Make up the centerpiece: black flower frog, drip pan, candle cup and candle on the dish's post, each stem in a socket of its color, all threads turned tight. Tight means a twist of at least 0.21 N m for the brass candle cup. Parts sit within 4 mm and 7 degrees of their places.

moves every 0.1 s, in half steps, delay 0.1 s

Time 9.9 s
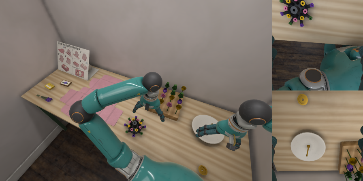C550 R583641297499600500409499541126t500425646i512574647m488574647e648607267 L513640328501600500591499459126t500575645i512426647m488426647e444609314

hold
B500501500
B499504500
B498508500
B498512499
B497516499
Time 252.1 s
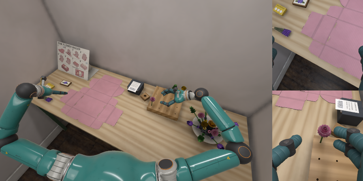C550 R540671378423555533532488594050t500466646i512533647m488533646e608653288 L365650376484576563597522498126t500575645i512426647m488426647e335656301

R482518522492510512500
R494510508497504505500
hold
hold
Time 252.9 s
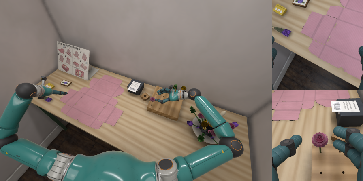C550 R535677384420550535540500592047t500468646i512532647m488532646e607657294 L365650376484576563597522498126t500575645i512426647m488426647e335656301

R490532508501500498500t500507499i500494499m500494500
R484536509t500499500i500500501m500499500
R482536509i500501500
R482536509
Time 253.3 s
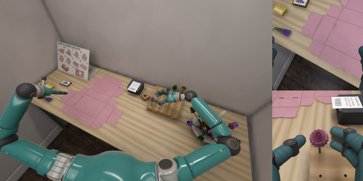C550 R532684386421550535540499592039t500472645i512528647m488528646e607660296 L365650376484576563597522498126t500575645i512426647m488426647e335656301

R482532509
R485526507
R489520505
hold
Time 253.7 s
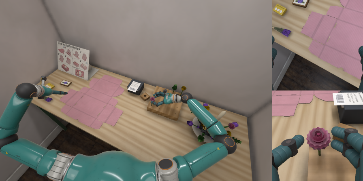C550 R529690387421550535540499592042t500470645i512529646m488529646e606664299 L365650376484576563597522498126t500575645i512426647m488426647e335656301

R497504501
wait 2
Rt500503500i500496500m500496500
Rt500504500i500495500
Rm500496500
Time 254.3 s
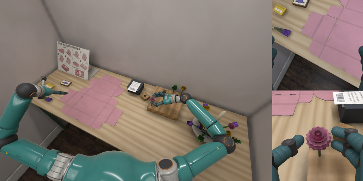C550 R528691388421550535540499592041t500471645i512529646m488528646e606665299 L365650376484576563597522498126t500575645i512426647m488426647e335656301

Rt500504500i500495500m500496500
Rt500499500i500495500m500496500
Ri500501500m500499500
Rt500503499i500499499
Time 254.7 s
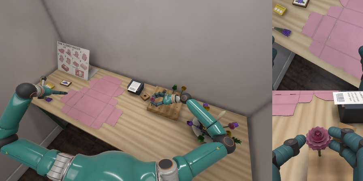C550 R528691388421550535540499592034t500472645i512524647m488524646e606665299 L365650376484576563597522498126t500575645i512426647m488426647e335656301

Rt500505499
R500498500t500504500i500498500m500498500
R500486500t500502500i500497500
R500466500m500497499
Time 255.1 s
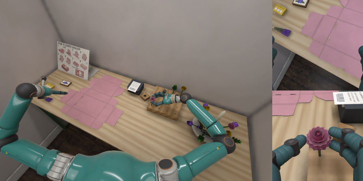C550 R528690388421550535540499592033t500474645i512524647m488524647e606664299 L365650376484576563597522498126t500575645i512426647m488426647e335656301

R500436500t500503499i500496499m500497499
R504408501i500497499m500497499
R520398502e498460503
R542408502
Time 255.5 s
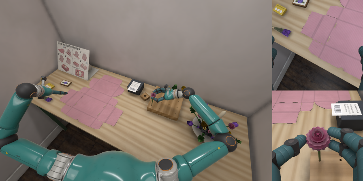C550 R529675388421550535540499592032t500474645i512523646m488523646e605661300 L365650376484576563597522498126t500575645i512426647m488426647e335656301

R573426504
R600444506
R614466508496504499500
R618482508491510499500
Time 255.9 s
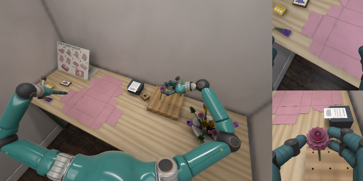C550 R546661389421550535540500592032t500474645i512523646m488523646e605655299 L365650376484576563597522498126t500575645i512426647m488426647e335656301

R618490506487514498500
R617496503485520497500e500486493
R615500499483524496500e500480490
R612504497481526496500
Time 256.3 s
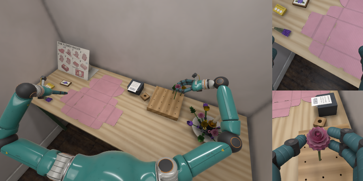C550 R572659390426555539551508586032t500474645i512523646m488523646e605653298 L365650376484576563597522498126t500575645i512426647m488426647e335656301

R608508492481530496500
R606508488481532496500
R606508481482534498500
R602510475483534500500
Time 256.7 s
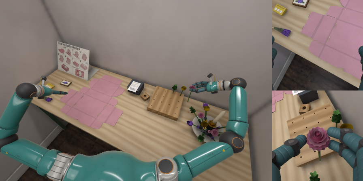C550 R595660388437562546569518571031t500475645i512523646m488523646e605650297 L365650376484576563597522498126t500575645i512426647m488426647e335656301

R602512468483534500500
R599514462486534500500
R596516452487534501500
R592518444489532502500
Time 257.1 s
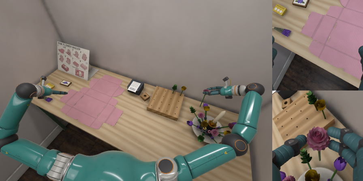C550 R617663381449568553584525548031t500475645i512523646m488523646e606649293 L365650376484576563597522498126t500575645i512426647m488426647e335656301

R578522440492528502500
R561524443493524500500
R536520459496516499500
R514514480497508501500
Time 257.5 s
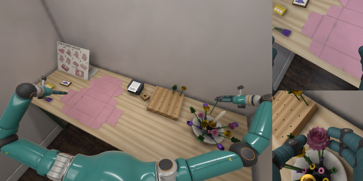C550 R633668369459571558591529529031t500475645i512523646m488523646e608646283 L365650376484576563597522498126t500575645i512426647m488426647e335656301

R502508494
hold
hold
hold
R498504496
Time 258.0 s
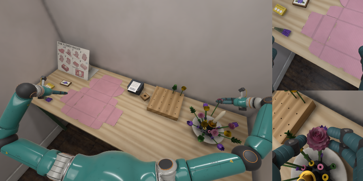C550 R634670367460571558592529527031t500475645i512523646m488523646e608645279 L365650376484576563597522498126t500575645i512426647m488426647e335656301

R498510492
R500516483499498497500
R500520478
R499520480
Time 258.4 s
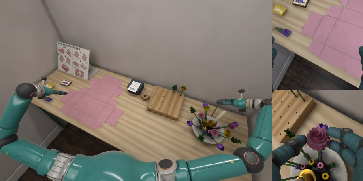C550 R634672365460571558592528528031t500475645i512523646m488523646e608643276 L365650376484576563597522498126t500575645i512426647m488426647e335656301

R497520486
R497518491
R497514493
R499510494
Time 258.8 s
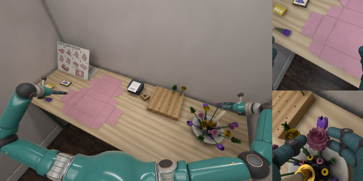C550 R634676362461572558592528528031t500475645i512523646m488523646e607640272 L365650376484576563597522498126t500575645i512426647m488426647e335656301

hold
R500500500
hold
R499502502
R498510496
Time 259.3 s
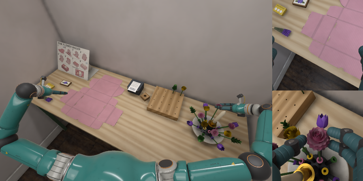C550 R634677361461572558592528528031t500475645i512523646m488523646e607639271 L365650376484576563597522498126t500575645i512426647m488426647e335656301

R496520492
R495524489501500498500
R497524491
R497514493
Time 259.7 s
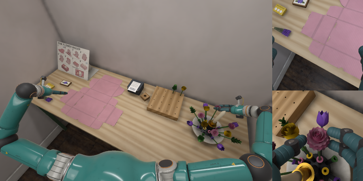C550 R633681360461572558592528528031t500475645i512523646m488523646e607638269 L365650376484576563597522498126t500575645i512426647m488426647e335656301

hold
R500500500
hold
Rt500502500i500499500
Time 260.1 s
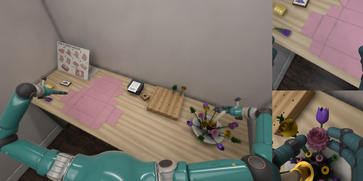C550 R632682359461572558592527528031t500475645i512523646m488523646e606637268 L365650376484576563597522498126t500575645i512426647m488426647e335656301

Rt500501500m500499500
R501498498t500499500i500501500m500501500
Rt500498500i500502500m500502500
R501498498t500496500i500504500m500504500
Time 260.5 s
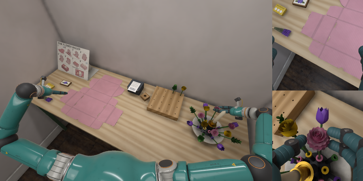C550 R633682359461572558592527528032t500474645i512523646m488523646e606637268 L365650376484576563597522498126t500575645i512426647m488426647e335656301

R506490492t500495500i500505500m500505500
R512476482t500495500i500507500m500507500
R521456466498500499500
R529436454496500495500t500498500e496492488
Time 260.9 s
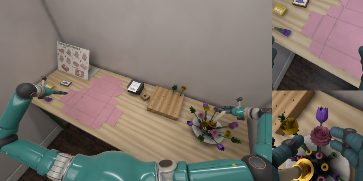C550 R634680357461572558592527528042t500469645i512528646m488528646e606636268 L365650376484576563597522498126t500575645i512426647m488426647e335656301

R524418461492502487500i500502500
R512410479486504481500
R497420501483504479500
R490434515485504480500
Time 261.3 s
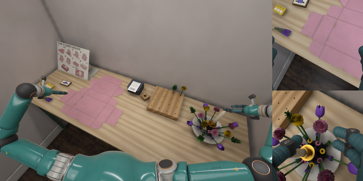C550 R639663350468578554594521526047t500468645i512532646m488532646e605634267 L365650376484576563597522498126t500575645i512426647m488426647e335656301

R489448519488504482500
R491458516492504487500e508534552
R495474511496502492500e504522539
R495484507
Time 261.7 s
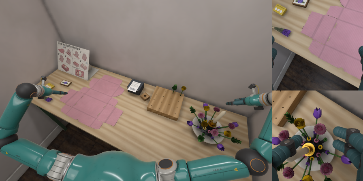C550 R637652353479586547597511522047t500467645i512532646m488532646e607640276 L365650376484576563597522498126t500575645i512426647m488426647e335656301

hold
hold
hold
B500498503
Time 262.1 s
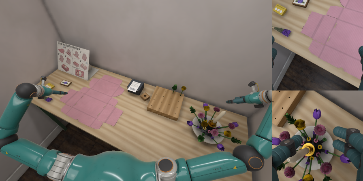C550 R636650354481586547597510521047t500467645i512532646m488532646e607641278 L365650376484576563597522498126t500575645i512426647m488426647e335656301

B499493513
B497485528
B496477543
B496471552
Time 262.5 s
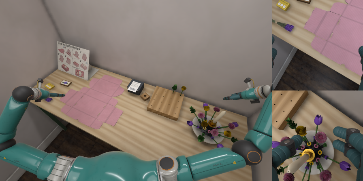C550 R634650362479586546596509527047t500467645i512532646m488532646e609641283 L362650369480576562597522503126t500575645i512426647m488426647e337656295

B496469555
B496471552
B497476544
B498483531
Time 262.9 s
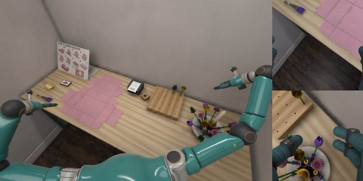C550 R628650384471586542590510542047t500467645i512532646m488532646e615641302 L359650348471576558596522519126t500575645i512426647m488426647e344656271

B499492516
hold
hold
hold
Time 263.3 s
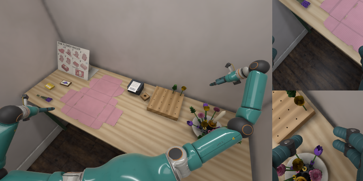C550 R625650390470586540588510546047t500467645i512532646m488532646e616641310 L357650343468576557595522523126t500575645i512426647m488426647e347656262

hold
hold
hold
hold
R496498502502494494500
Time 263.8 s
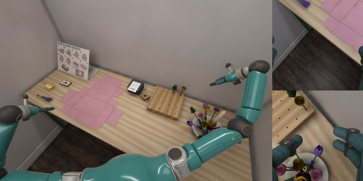C550 R625650390470586540589510545047t500467645i512532646m488532646e616641309 L357650343468576556595522523126t500575645i512426647m488426647e347656262

R490498508502484482500
R478496514504466466500
R466492521507450451500
R460490523505438440500
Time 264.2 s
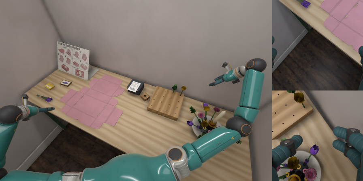C550 R623650391476589539582497557047t500467645i512532646m488532646e615642312 L357650343468576556595522523126t500575645i512426647m488426647e347656262

R457490524501428435500
R454492524497424434500
R454494521494422435500e483494525
R453494519491420436500e486490517
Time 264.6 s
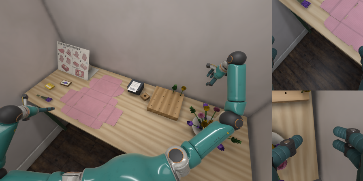C550 R614648396501594534536468588047t500467645i512532646m488532646e611643321 L357650343468576556595522523126t500575645i512426647m488426647e347656262

R453494511487418438500
R452498510483418440500
R453500509482420441500
R452502503478420441500
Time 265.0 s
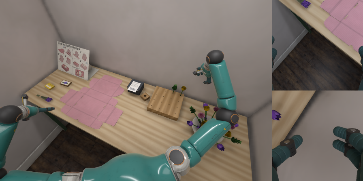C550 R603646399527590535457479588047t500467645i512532646m488532646e608642325 L357650343468576556595522523126t500575645i512426647m488426647e347656262

R452500499476420440500
R453502497473422440500
R453504497470424441500
R453506497464426439500
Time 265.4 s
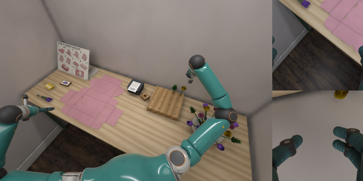C550 R594646399542581540418516555047t500467645i512532646m488532646e607640326 L357650343468576556595522523126t500575645i512426647m488426647e347656262

R452506496463428438500
R453508494463430438500
R455510495458432437500
R457512495457436436500
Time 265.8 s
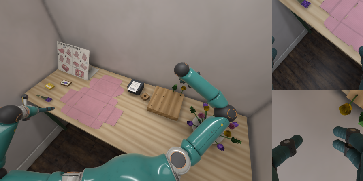C550 R584647398555569547422563498047t500467645i512532646m488532646e605637327 L357650343468576556595522523126t500575645i512426647m488426647e347656262

R456514497455438435500
R458518498453440434500
R460518499451442434500
R464524502448444435500
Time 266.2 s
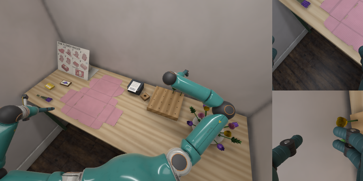C550 R575650398563556554472581448047t500467645i512532646m488532646e602634329 L357650343468576556595522523126t500575645i512426647m488426647e347656262

R465530508447444436500
R473538515447446439500e488496511
R478544521446448444500
R486552527448450449500
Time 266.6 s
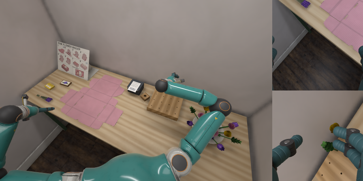C550 R568658400564547561540547422047t500467645i512532646m488532646e598632332 L357650343468576556595522523126t500575645i512426647m488426647e347656262

R493560532450452456500
R502562536461458466500
R509562536473468476500
R512552528485482487500
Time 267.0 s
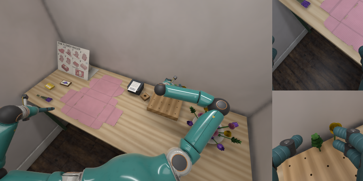C550 R566669406558549565571509430047t500467645i512532646m488532646e599635333 L357650343468576556595522523126t500575645i512426647m488426647e347656262

R512536518
R507518507
hold
R500500500
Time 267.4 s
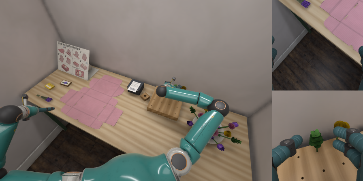C550 R568677410556550566577500436047t500467645i512532646m488532646e600637333 L357650343468576557595522523126t500575645i512426647m488426647e347656262

hold
R502502501t500503500i500496500m500496500
R502508504t500506499
R503516509t500502500i500497500m500497500
R503526517500498500500t500507499i500494499m500495499
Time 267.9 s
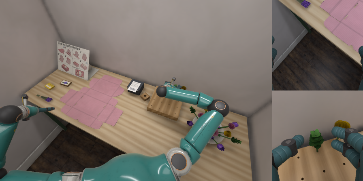C550 R569678411556550566577500436041t500471645i512529646m488529646e600638333 L357650343468576557595522523126t500575645i512426647m488426647e347656262

R502532521t500515496i500488497m500488497
R508536520t500499501i500500501m500500501
R512538521i500504501m500504501
R515536517
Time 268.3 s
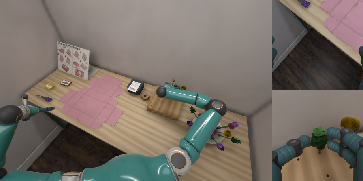C550 R570685415555550567577500436029t500477644i512523646m488524646e599640335 L357650343468576556595522523126t500575645i512426647m488426647e347656262

R513532516
R511528512
R508520510e499500502
R504512505
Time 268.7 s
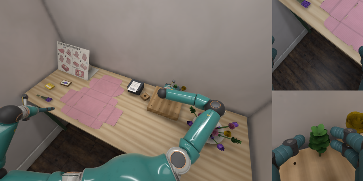C550 R573692418555550567577500436039t500471646i512528646m488528646e599643336 L357650343468576556595522523126t500575645i512426647m488426647e347656262

hold
hold
hold
Rt500506500i500495500m500495500
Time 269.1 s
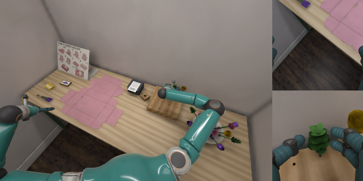C550 R573693419555550567577500436040t500471646i512528646m488528646e598642337 L357650343468576556595522523126t500575645i512426647m488426647e347656262

hold
Rt500506500
Rt500501500i500495500m500501500
hold
